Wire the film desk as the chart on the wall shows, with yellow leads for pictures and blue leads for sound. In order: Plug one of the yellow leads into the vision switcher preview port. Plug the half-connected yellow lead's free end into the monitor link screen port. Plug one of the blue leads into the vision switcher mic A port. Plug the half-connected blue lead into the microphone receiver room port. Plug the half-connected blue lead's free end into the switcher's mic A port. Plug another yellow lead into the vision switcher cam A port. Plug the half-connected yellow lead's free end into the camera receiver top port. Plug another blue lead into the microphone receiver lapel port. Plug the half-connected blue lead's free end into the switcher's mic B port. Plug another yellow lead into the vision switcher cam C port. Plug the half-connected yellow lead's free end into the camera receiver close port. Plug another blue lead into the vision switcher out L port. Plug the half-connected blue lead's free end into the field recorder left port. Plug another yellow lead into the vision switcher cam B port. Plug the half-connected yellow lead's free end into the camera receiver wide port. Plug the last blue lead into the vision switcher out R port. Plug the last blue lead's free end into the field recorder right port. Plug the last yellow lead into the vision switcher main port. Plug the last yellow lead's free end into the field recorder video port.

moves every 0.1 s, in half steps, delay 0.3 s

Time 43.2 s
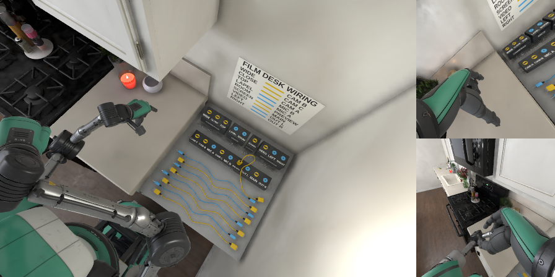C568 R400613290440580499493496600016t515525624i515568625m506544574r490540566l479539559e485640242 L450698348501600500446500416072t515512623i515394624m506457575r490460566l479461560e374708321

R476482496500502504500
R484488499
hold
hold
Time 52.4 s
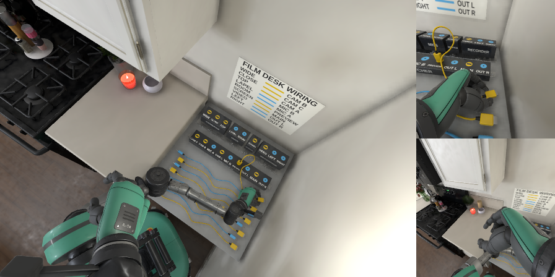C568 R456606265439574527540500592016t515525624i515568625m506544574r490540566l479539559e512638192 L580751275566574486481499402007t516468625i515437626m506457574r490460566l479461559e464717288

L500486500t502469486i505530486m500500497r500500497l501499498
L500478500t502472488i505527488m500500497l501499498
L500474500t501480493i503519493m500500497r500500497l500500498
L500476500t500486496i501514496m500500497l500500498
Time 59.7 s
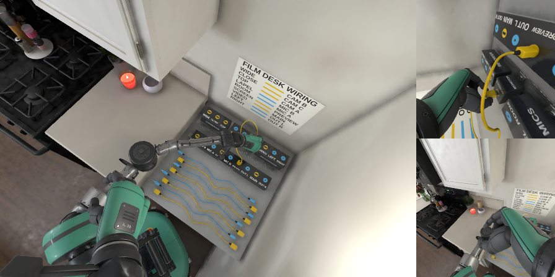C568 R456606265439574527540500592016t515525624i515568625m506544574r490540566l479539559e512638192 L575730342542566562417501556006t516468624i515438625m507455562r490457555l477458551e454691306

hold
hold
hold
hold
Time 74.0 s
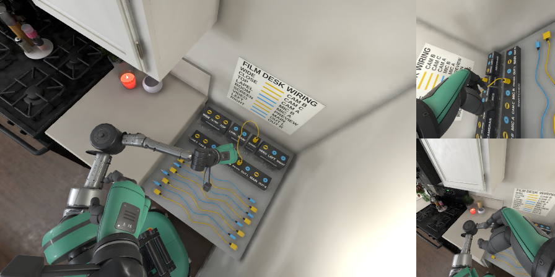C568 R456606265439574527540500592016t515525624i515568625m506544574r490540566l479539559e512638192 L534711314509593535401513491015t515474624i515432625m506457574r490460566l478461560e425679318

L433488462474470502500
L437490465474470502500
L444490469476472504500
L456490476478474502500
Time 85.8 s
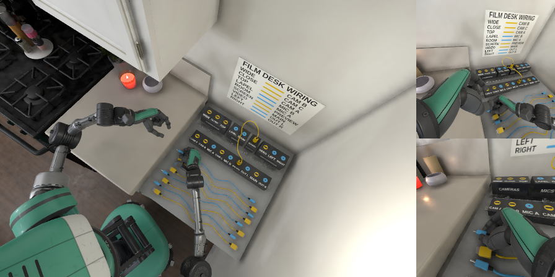C568 R487751329444574537554500584000t516537624i516558625m507544568r490540560l479540554e506728206 L471689333556575464446500416015t515474624i515432625m506457574r490460566l478461560e367712332

R500494500
Rt501514495i502487495m500501498r499501499l500501499
hold
hold
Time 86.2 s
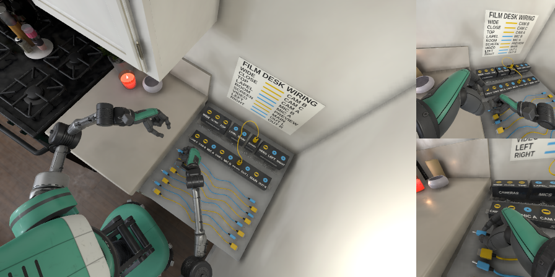C568 R487748329444574537554500584000t516536624i516558625m507544565r491541557l479540552e506726206 L471689333556575464446500416015t515474624i515432625m506457574r490460566l478461560e367712332

R500494500501496494500r500502499l500501500
R502486500503490488500
R504478502506484480500
R506474502506480472500
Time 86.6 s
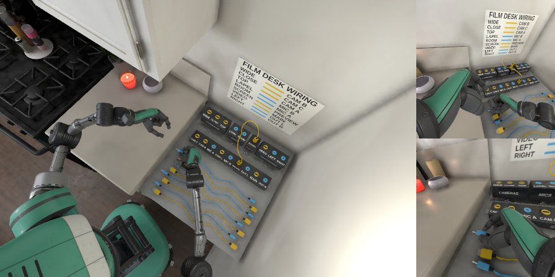C568 R487747329444574536554500584001t516536624i516558625m507545562r490542556l478541551e506726206 L471689333556575464446500416015t515474624i515432625m506457574r490460566l478461560e367712332

R510468503507478468500
R514464503507478468500
R518464504507478470500
R518466504509478471500
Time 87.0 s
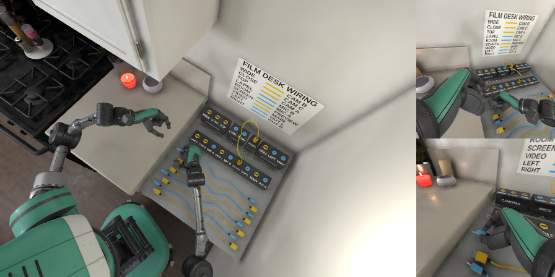C568 R488743329452581533542488590001t516536624i516558625m507545562r490543556l478542551e507723208 L471689333556575464446500416015t515474624i515432625m506457574r490460566l478461560e367712332

R522470504509478469500
R524472504507476468500
R526472504507476468500
R528474504509478471500e501476506
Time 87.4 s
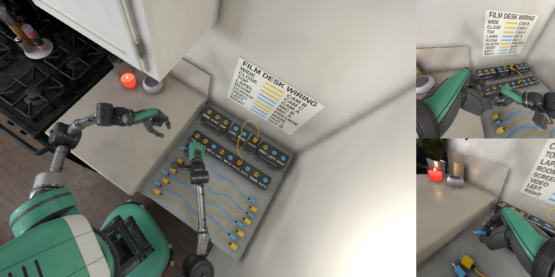C568 R493736330466589531523476594001t516536624i516558625m507545562r490543556l478542551e507718209 L471689333556575464446500416015t515474624i515432625m506457574r490460566l478461560e367712332

R530478505509478471500t502514495
R532480503507478468500
R530484505507478468500t502515494i502485494
R532484505509478469500t501514495i502487495
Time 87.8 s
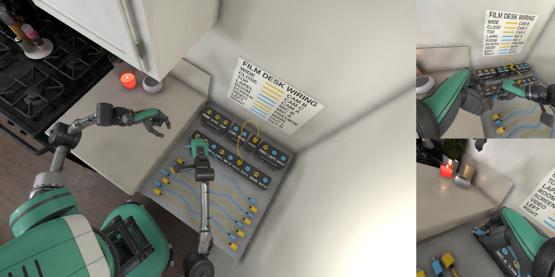C568 R499731331481593532501468595001t516536624i516558625m507545562r490543556l478542551e507714211 L471689333556575464446500416015t515474624i515432625m506457574r490460566l478461560e367712332

R534488505507478468500t502515495i503485495
R536490505507478468500t501514495i502487495
R534494505509476469500
R536498503509476469500t501515495i502485494
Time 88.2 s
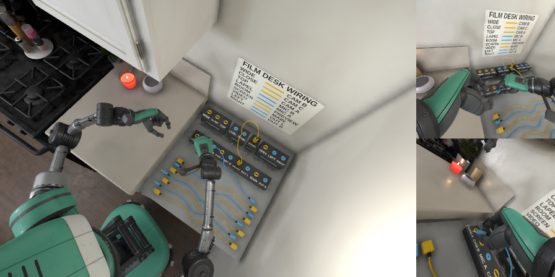C568 R506728332497594535477465591000t517536624i516558625m507545562r490543556l478542551e506711213 L471689333556575464446500416015t515474624i515432625m506457574r490460566l478461560e367712332

R534502503507478468500t501513496i502487495
R534504505507478468500
R532510505507478468500
R528516502507478468500t501514495
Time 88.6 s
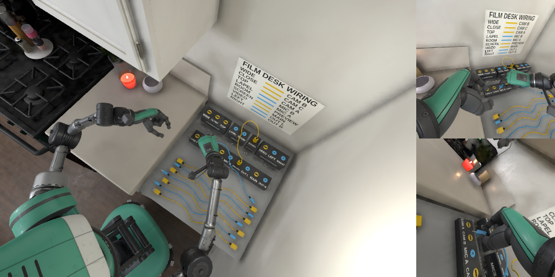C568 R515727334512591541455468583000t517536624i516558625m507545562r490543556l478542551e505710216 L471689333556575464446500416015t515474624i515432625m506457574r490460566l478461560e367712332

R522518502507476468500
R520520502507476468500
R514520499509478469500
R510520499509478469500
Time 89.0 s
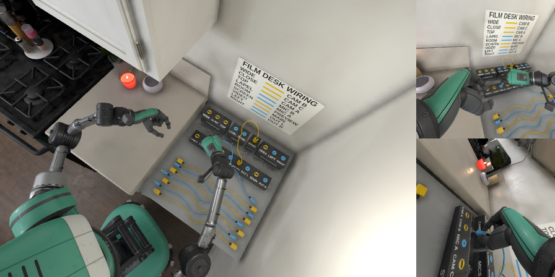C568 R521729335524584548436477573001t517536624i516558625m507545562r490543556l478542551e503710218 L471689333556575464446500416015t515474624i515432625m506457574r490460566l478461560e367712332

R506518499506480472500
R504516498504482476500
R502514498503488484500
R502512500503494492500
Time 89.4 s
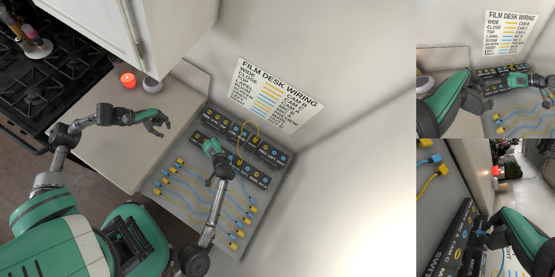C568 R525733335533575557420490560001t517536624i516558625m507545562r490543556l478542551e503712218 L471689333556575464446500416015t515474624i515432625m506457574r490460566l478461560e367712332

R502508500
R500504500
R500502498
hold
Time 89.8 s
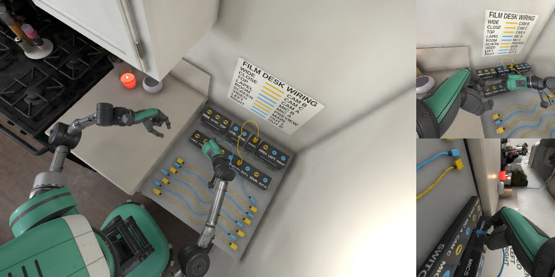C568 R525736336536570562415496553001t517536624i516558625m507545562r490543556l478542551e503714218 L471689333556575464446500416015t515474624i515432625m506457574r490460566l478461560e367712332

R500500500500500498500
hold
R498498500
hold
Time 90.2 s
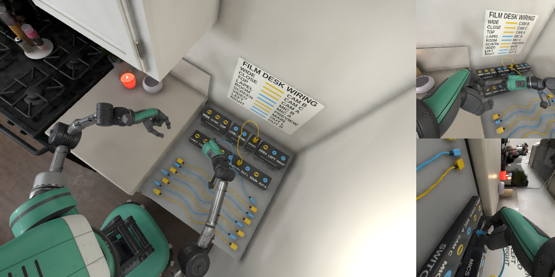C568 R525736335536570562415496553001t517536624i516558625m507545562r490543556l478542551e503715218 L471689333556575464446500416015t515474624i515432625m506457574r490460566l478461560e367712332

hold
hold
R498506502498500496500
R498512504499500494500
R498510502499500494500
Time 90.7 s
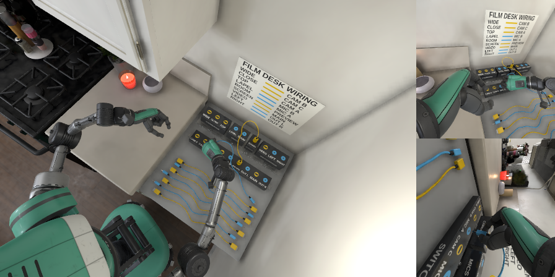C568 R525736335536570562415497553001t517536624i516558625m507545562r490543556l478542551e503715218 L471689333556575464446500416015t515474624i515432625m506457574r490460566l478461560e367712332

R500506500
R500504498
R500506500
R500506500
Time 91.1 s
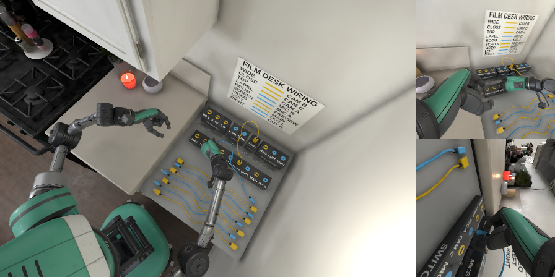C568 R525738336539569561415500553001t517536624i516558625m507545562r490543556l478542551e502715218 L471689333556575464446500416015t515474624i515432625m506457574r490460566l478461560e367712332

R500506500
R500504498
R500504498
R500504498
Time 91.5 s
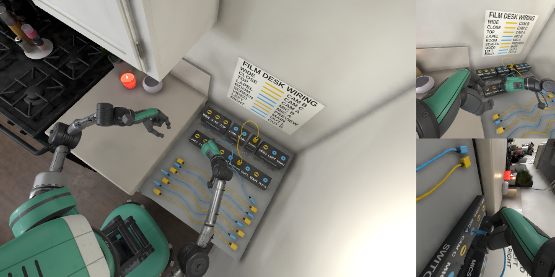C568 R525740336539569561415501553001t517536624i516558625m507545562r490543556l478542551e502716218 L471689333556575464446500416015t515474624i515432625m506457574r490460566l478461560e367712332

hold
Rt501516494i503483493
Rt502519493i504480492
Rt502522491i504477490
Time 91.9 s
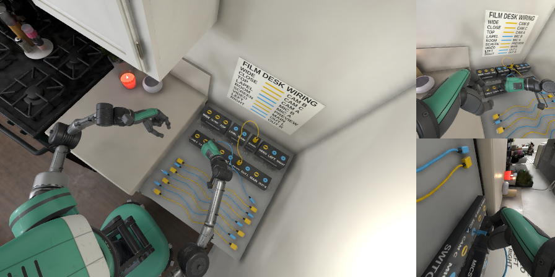C568 R525740336539569561415501553000t517536624i516558625m507545562r490543556l478542551e502716218 L470689333556575464446500416015t515474624i515432625m506457574r490460566l478461560e367712332

R502502500t502525489i503474487
Rt504528488i501472485
Rt505529486i503471484
hold
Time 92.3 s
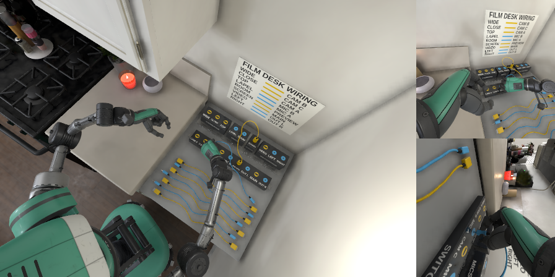C568 R525740336539569561415501553000t516537624i520557625m507545562r490543556l478542551e502716218 L470689333556575464446500416015t515474624i515432625m506457574r490460566l478461560e367712332

Rt505522491i504479490
R502502500t504514495i502486494l500500499
R504504500t503513496i502487496
R504508500t503515495i503485495
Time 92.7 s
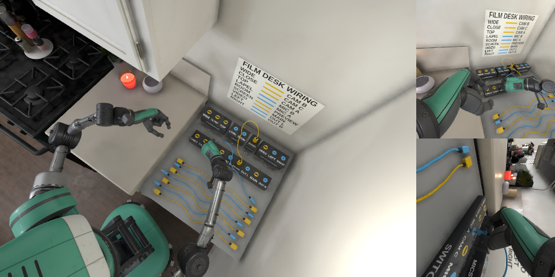C568 R525740336539569561415501553000t516537624i516557625m507545562r490543556l478542551e502716218 L471689333556575464446500416015t515474624i515432625m506457574r490460566l478461560e367712332

R504512500t503518493i503482492l501500501e502500498
R504516500t503521491i504479490e502500498
R504516500t504524490i505476489
R504518500t504527488i505474487
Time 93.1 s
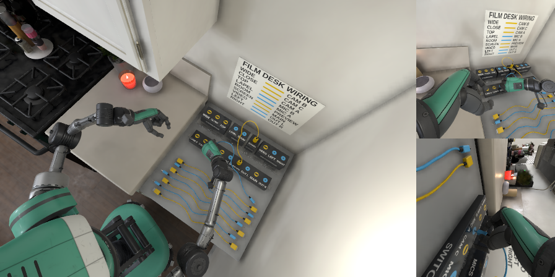C568 R526741336539569561415501553000t517536624i516558625m507545562r490543555l478542550e502716218 L470689333556575464446500416015t515474624i515432625m506457574r490460566l478461560e367712332

R504520500t505529486i506471485
R506520501
R508520499
Ri506471485
